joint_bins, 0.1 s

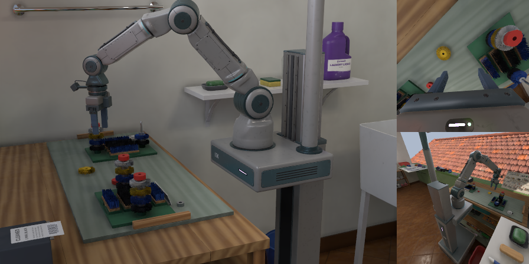R joints 5 34 -26 92 16 57 -1, 559 -216 1037, -1 -1 -100, -57 -82 2, 73. Torso joints 575. Base. Camera 896 1451 1465, -38 -89 -26, -92 40 -2

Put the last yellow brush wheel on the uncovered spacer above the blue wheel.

126 136 131 123 130 124 131 169 128 128 128 128
